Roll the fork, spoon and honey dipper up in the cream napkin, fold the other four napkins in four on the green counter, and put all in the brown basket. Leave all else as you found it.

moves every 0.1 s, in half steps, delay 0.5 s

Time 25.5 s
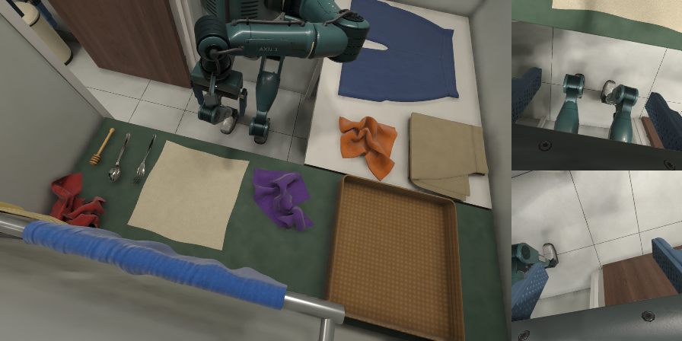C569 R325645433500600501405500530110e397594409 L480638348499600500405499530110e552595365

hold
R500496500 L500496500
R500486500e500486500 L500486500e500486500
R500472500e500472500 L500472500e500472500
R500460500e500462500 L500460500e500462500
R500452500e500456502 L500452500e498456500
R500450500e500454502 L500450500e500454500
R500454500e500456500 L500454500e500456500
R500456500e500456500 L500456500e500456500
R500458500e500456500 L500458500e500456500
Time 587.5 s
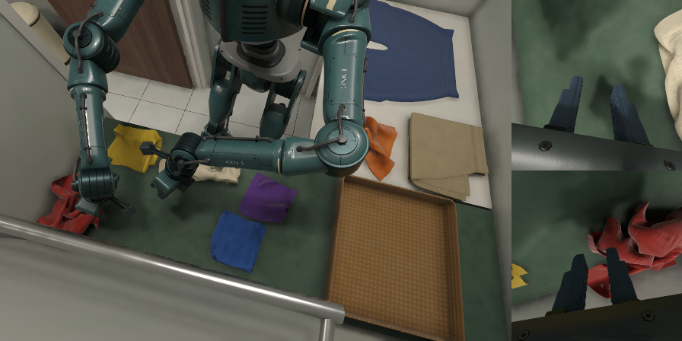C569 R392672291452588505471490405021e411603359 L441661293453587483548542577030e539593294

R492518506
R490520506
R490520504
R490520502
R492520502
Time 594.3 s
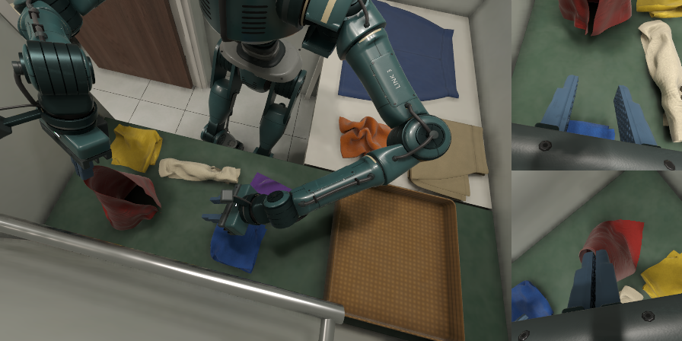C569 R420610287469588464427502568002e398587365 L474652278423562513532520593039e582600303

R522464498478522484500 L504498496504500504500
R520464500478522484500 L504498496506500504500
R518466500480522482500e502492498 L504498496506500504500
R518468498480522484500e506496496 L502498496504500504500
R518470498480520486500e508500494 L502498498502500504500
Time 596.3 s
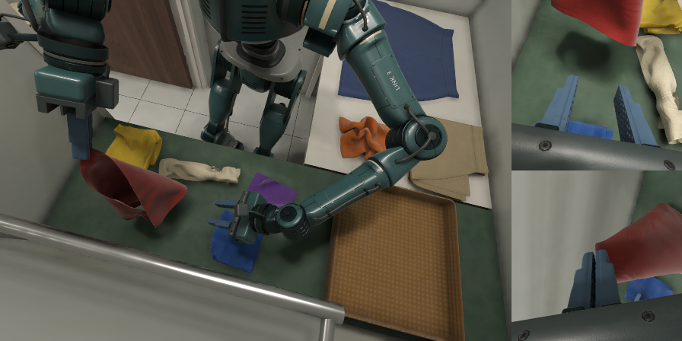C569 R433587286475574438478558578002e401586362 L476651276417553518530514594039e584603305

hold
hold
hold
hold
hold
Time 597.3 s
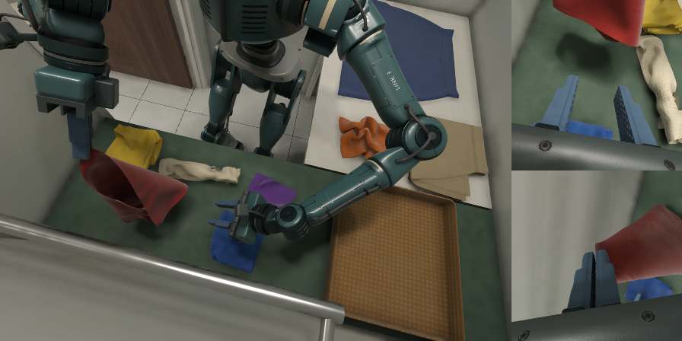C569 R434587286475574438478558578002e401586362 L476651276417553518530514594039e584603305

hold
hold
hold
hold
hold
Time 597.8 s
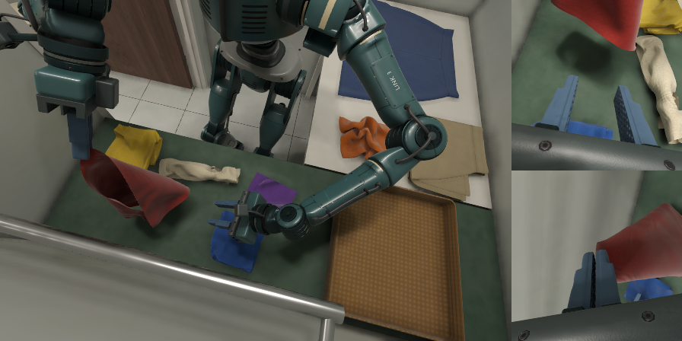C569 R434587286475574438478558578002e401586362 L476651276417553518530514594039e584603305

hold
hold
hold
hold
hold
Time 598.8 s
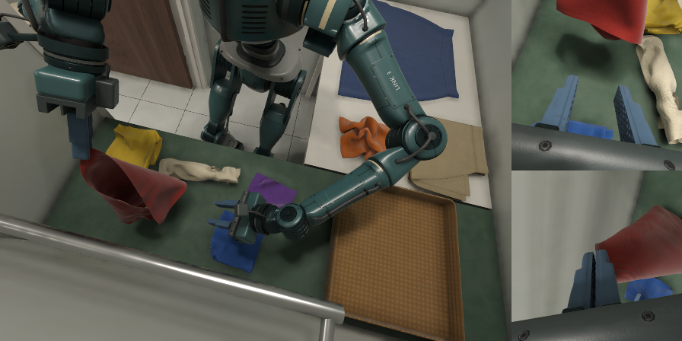C569 R434587286475574438478558578002e401586362 L476651276417553518530514594039e584603305

hold
hold
hold
hold
hold
hold
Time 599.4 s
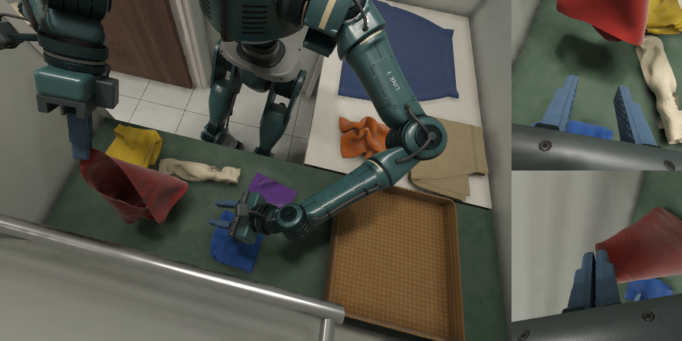C569 R434587286475574438478558578002e401586362 L476651276417553518530514594039e584603305

hold
hold
hold
R500500502502496504500 L502498500502500502500
R502500506504490508500 L502498500504502502500
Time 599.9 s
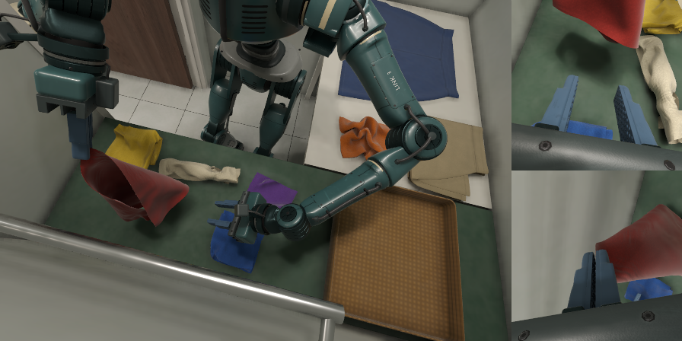C569 R434587286475574438478558578002e401586362 L476651276417553518530514594039e584603305

R502500508506484512500 L504500500504506502500
R504500508506480514500 L504500502504510504500
R504500510508478516500 L506498500506510504500
R506500510508476516500 L504496500506508504500
R504500510508478516500 L504498502506508504500
R504500510508478518500 L504500502506510504500
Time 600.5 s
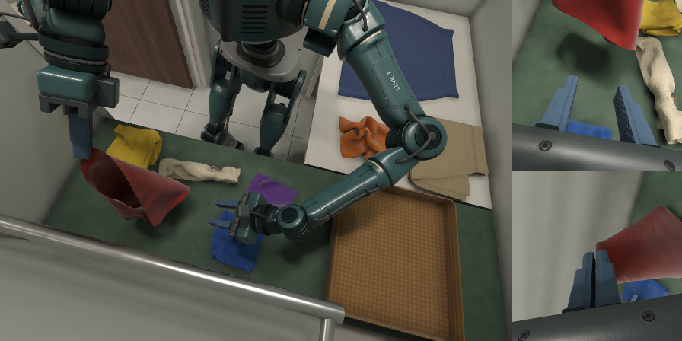C569 R434587287475575438472555578002e400585363 L477650276417552520531513594039e583604305

R504500510508478518500 L504498500506508504500
R504500510508478516500 L504498500506508504500
R504500510508476516500 L504498502506508504500
R504500508508476516500 L502498502504510504500
R504500508508478518500 L502498502504510504500
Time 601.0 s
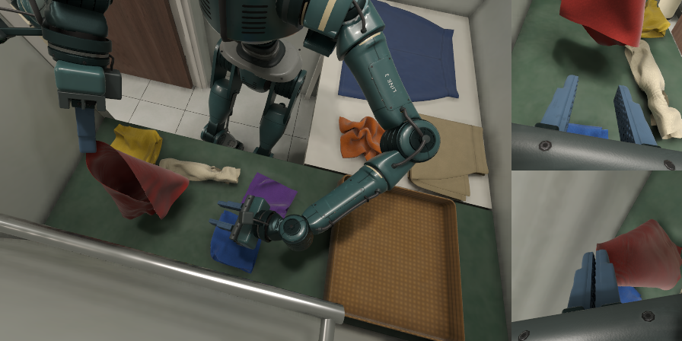C569 R435587290476575439448544574002e399583364 L478650276417547530538509592039e581606305

R502500508508478518500e490474510 L502498502506508504500
R502500508508478516500e484466516 L502498502506508504500
R502500510508478516500e490472512 L502498502506508504500
R504500510508476516500 L502498502506508504500
R504500508508476514500 L502500502506508504500
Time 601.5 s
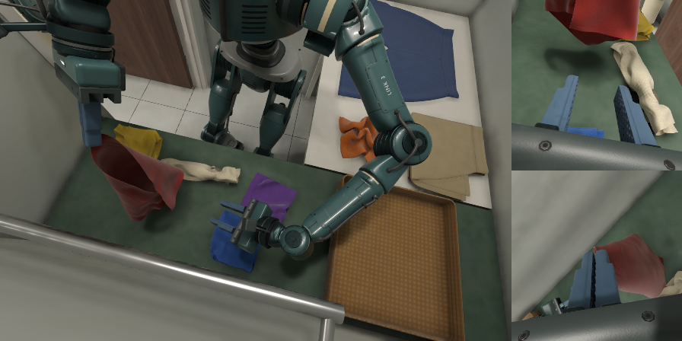C569 R436587292478576439428529563002e397581365 L479649276418542539546507589039e578608304

R504500506508476514500 L500498502504508504500e482514500
R504500508508476516500 L500498502504510504500
R504500508508476516500 L502500502506510504500
R502500508508478516500 L502498502506508504500e484516500
R502500508508478514500 L502498502506508504500
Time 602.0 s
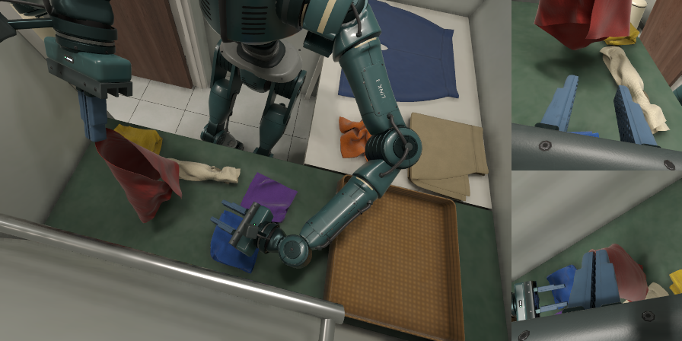C569 R437587294479577440412512546002e394576368 L480649277420537548552504585039e574611303

R504500508508476514500 L502498504506508504500
R504500508508476516500 L502498504504508504500
R504500508508476516500 L502498504504508504500
R502500506508478514500 L502498502506508504500e480512500
R502500504506482512500 L502498502504508502500
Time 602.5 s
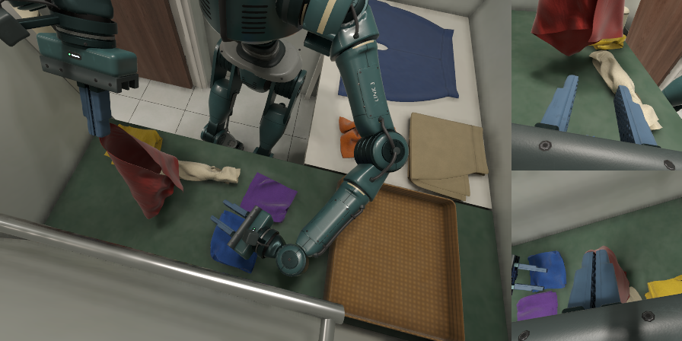C569 R438587296481579442404496526002e394574369 L480649278423531556559502581039e569615303

R502500504504488508500 L500502504504506502500
R502500504504490506500 L500500502
hold
hold
hold
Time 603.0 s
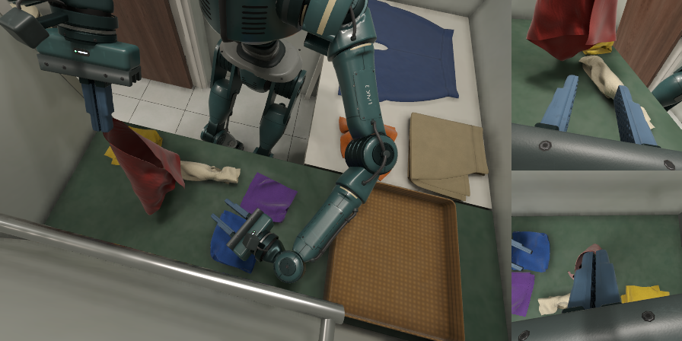C569 R439587298483581444402482504002e393572370 L481648279427525563565500576039e564617302

hold
hold
hold
hold
hold
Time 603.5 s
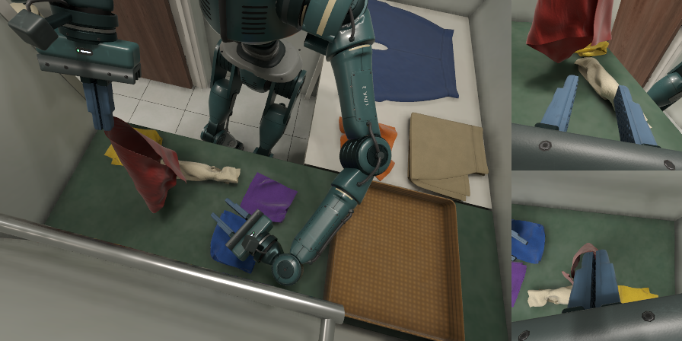C569 R439587299483581444402478498002e393572370 L481648279428524565567500575039e563617302

hold
hold
hold
hold
hold
hold
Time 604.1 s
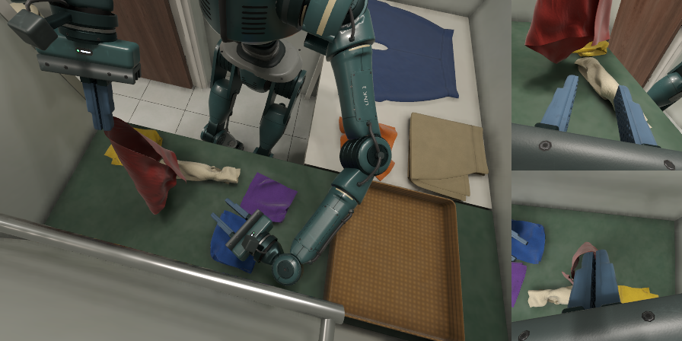C569 R439587299483581444402478498002e393572370 L481648279428524565567500575039e564617302

hold
hold
hold
hold
hold
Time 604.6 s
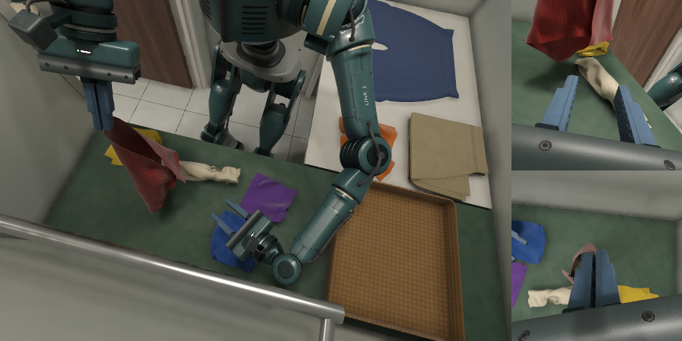C569 R439587299483581444402478498002e393572370 L481648279428524565567500575039e564617302

hold
hold
hold
L492498504
L482498508500502500497
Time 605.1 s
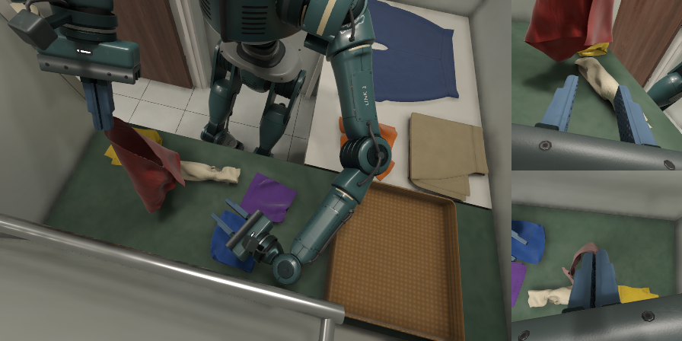C569 R439587299483581444402478498002e393572370 L481648279428524565567500575039e564617302

L472500512
L466498514
L462498518500502500500
L462498518
L466498514
L472498512500502500500
L478500510498502500497
L484500506
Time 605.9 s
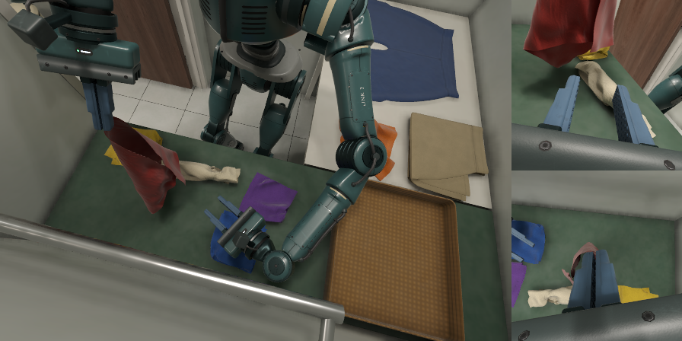C569 R439587299483581444402478498002e393572370 L474648282428524566568500574036e560618302

L492500504500500500500
hold
hold
hold
hold
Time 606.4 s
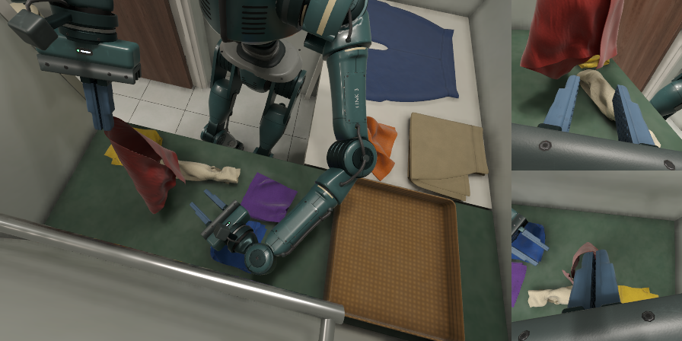C569 R439587299483581444402478498002e393572370 L466647285430524567569500573033e556619302

hold
L496502506
L488504514
L480508522
L476508528500500500497
L474510532
L474510532
L476510528
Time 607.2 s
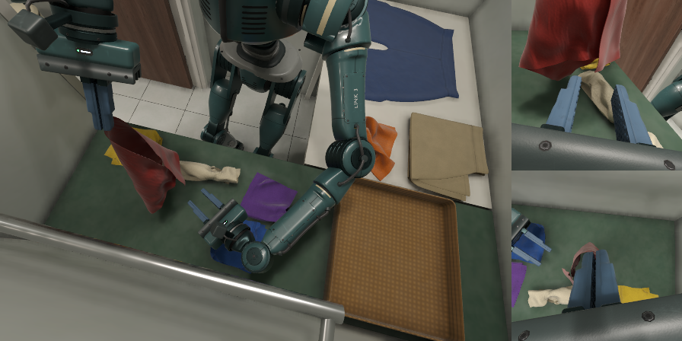C569 R439587299483581444402478498002e393572370 L465648287430524567569500573033e556620302

L478508524e496502502
L484506518
L490502512
L496502506
hold
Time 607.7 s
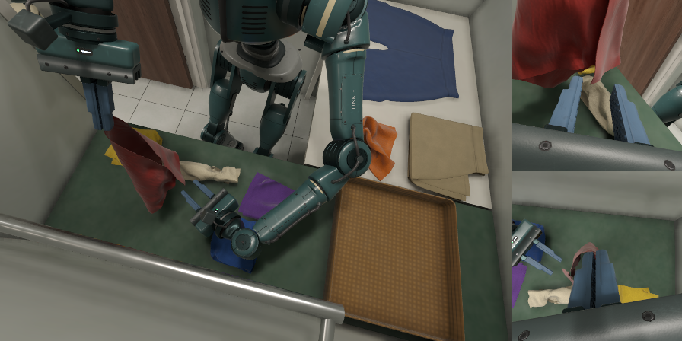C569 R439587299483581444402478498002e393572370 L458650294430524567569500573030e555623304

hold
hold
L500502502500500500492
L500504504500500500470
L500504504
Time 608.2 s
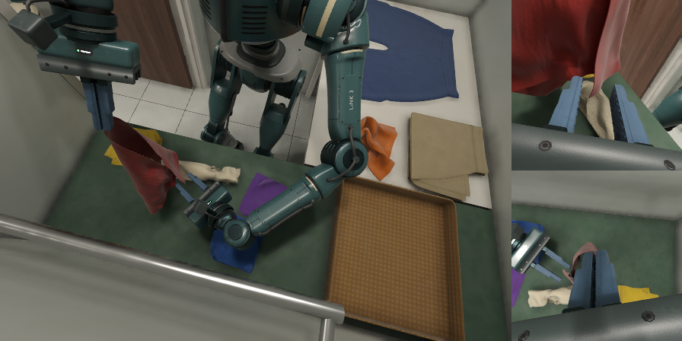C569 R439587299483581444402478498002e393572370 L455651298430524567569500573030e554623304

hold
hold
hold
hold
hold
hold
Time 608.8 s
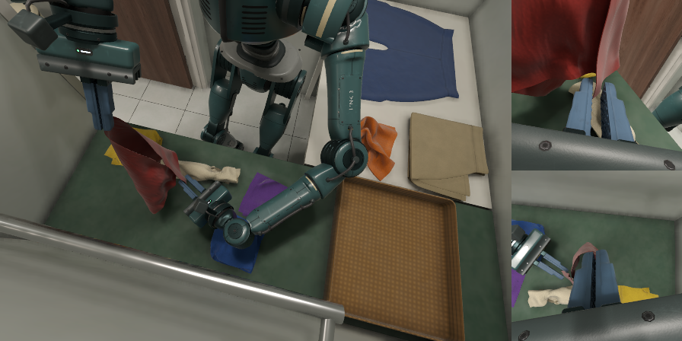C569 R439587299483581444402478498002e393572370 L455652299430524567569500573002e554623304

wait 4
R498498500498504500500 L508494498498498498500
R496498500498512496500 L516488494494494494500
R494498500498518494500 L526482488490492490500
R492498498496522492500 L532480486488490486500
R490498498496526490500e502484502 L532476484486490484500
R490498500496526490500e500474506 L530476484486490484500
R488496500496526490500e502478504 L530476484486490486500
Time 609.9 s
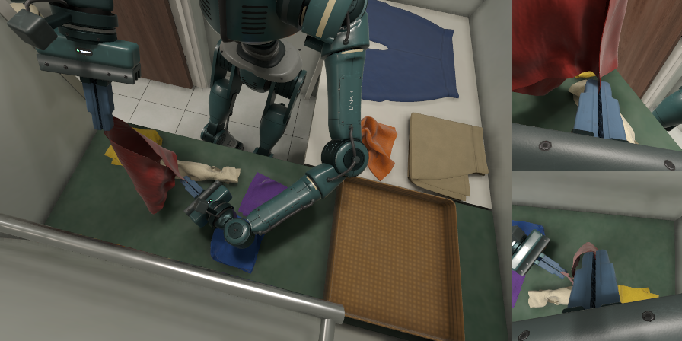C569 R438587299482581444402479501002e393572370 L456651298429526565568500574001e557622304

R488498498496526490500 L530476486488490486500
R488500498496526490500e502488502 L528476486488488484500
R488500500496526490500e500480506 L524476488486488484500
R486498502496526490500e500486504 L520476488486490486500
R486500500496526490500e502494500 L518476488486490486500
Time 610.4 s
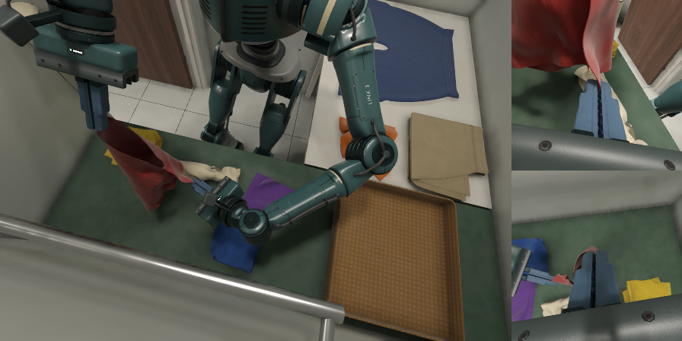C569 R436586299476581446404487524002e394568370 L464645294428543554561501580001e570613303

R486500498496526490500e502490502 L514478490488490484500
R486500500496526492500e500480508 L512476490488490486500
R484502502496526490500e500484506 L510474492488490486500
R484506500496526490500 L510474494488490486500
R482508500496526490500 L508474494488490488500
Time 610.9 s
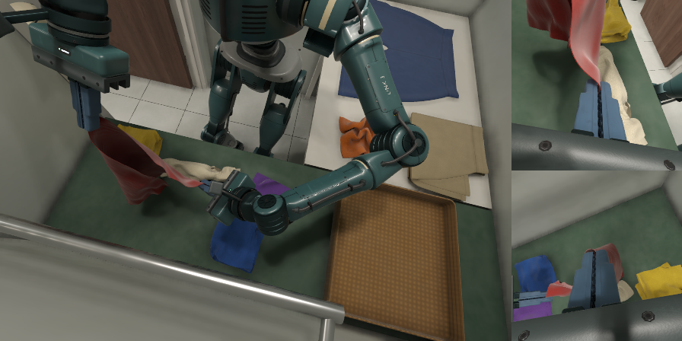C569 R433586299471581450412498547002e394565371 L471638291430559540552504585001e577604302

R480512500496526490500 L508474492488490488500
R480514500496526490500 L508476492488492488500
R480516500496526490500e494500506 L508474492488492486500
R480518502496526490500e494488510 L506474492490490486500
R478518502496526490500e494494508 L506474494488490488500
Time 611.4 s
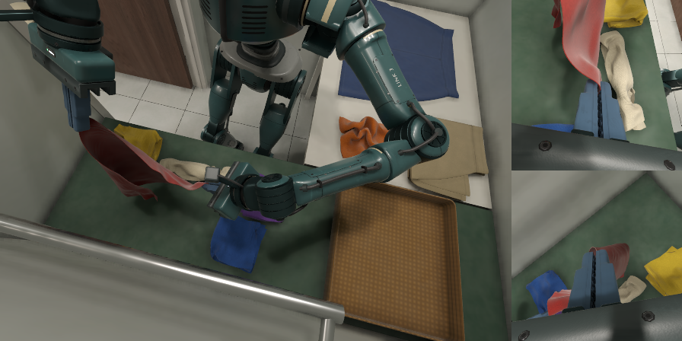C569 R428587298467582454426507567002e394563372 L474632289436572526545507589001e580596302

R478518502496526490500e494506504 L506476494488492488500
R480520500496526490500 L504478494488492488500
R480520500496526492500 L504478494490490488500e490472494
R480520502496526492500 L504478494490490486500
R480520502496526490500 L502478494488492486500
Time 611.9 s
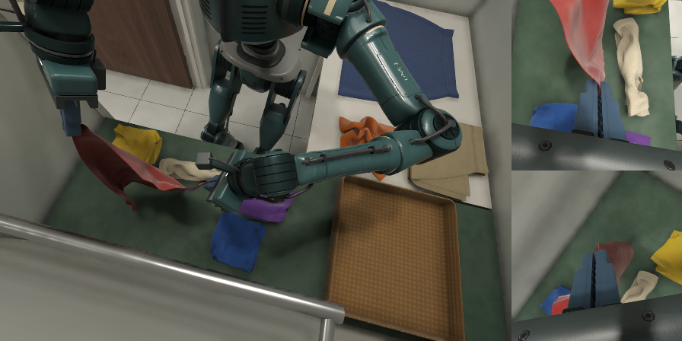C569 R423591299464584460446516583002e393563373 L476625287443581513538512592001e579590300

R480520500496526490500 L500480496488492488500
R482520500496526490500 L498482496490490488500
R484522500496526490500 L498482496490490488500
R484522500496526490500 L496482496488492488500
R482524500496528490500 L494482498488492488500
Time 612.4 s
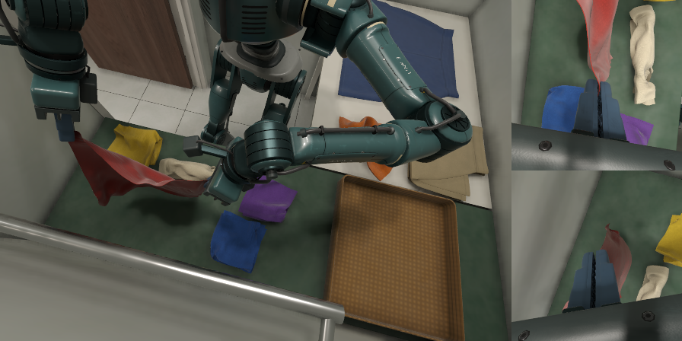C569 R418596299462586466469523592002e391567373 L478618285453588499532517593001e576584299

R482524500496526490500 L492484498490492488500
R484526502496524490500 L492484498490492488500
R486524500496522492500e496510502 L492484498490492490500
R488520500496520494500e496504504 L494486498490492492500
R490516500496516494500e498506500 L496492500492494494500
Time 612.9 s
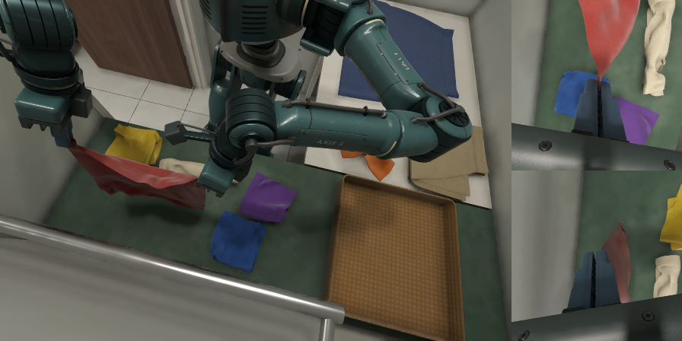C569 R413602299462588472495528596002e390571373 L477613284464592486526524593001e569579297

R494512500498512496500 L496496500496496496500
R496506500 L496496500
hold
L500500500
hold
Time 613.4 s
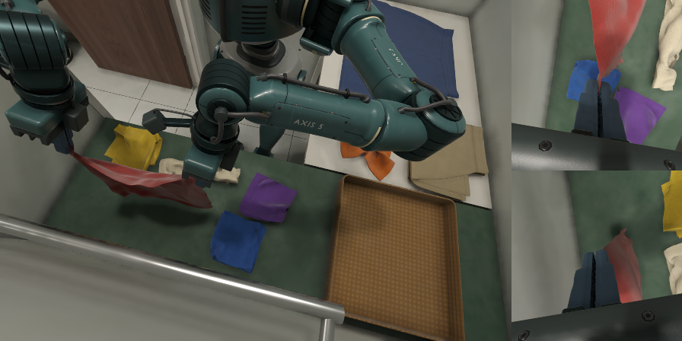C569 R409609299464590477518531593002e389574374 L475609284474594476522530593001e562574295

hold
hold
hold
hold
hold
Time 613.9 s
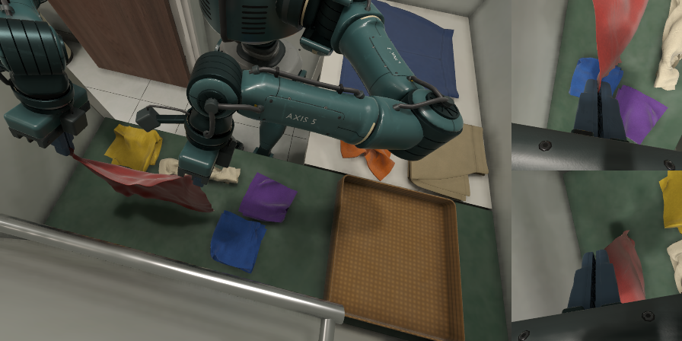C569 R408610299464591478521531593002e389575374 L474609284476594475521531593001e561574295

hold
hold
hold
hold
hold
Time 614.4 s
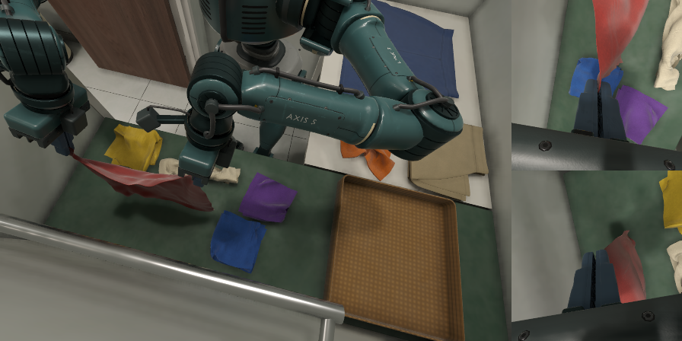C569 R408610299464591478521531593002e389575374 L474609284476594475521531593001e561574295

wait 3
R500506506508502500500 L504504506506502498500
R500512514516502500500 L510510510514502498500
R500514516520502500500e510488492 L512512510518500500500
R502512514520502500500e514478490 L510508510518500500500
R500506508512502500500 L506504506
L502502502504500500500
hold
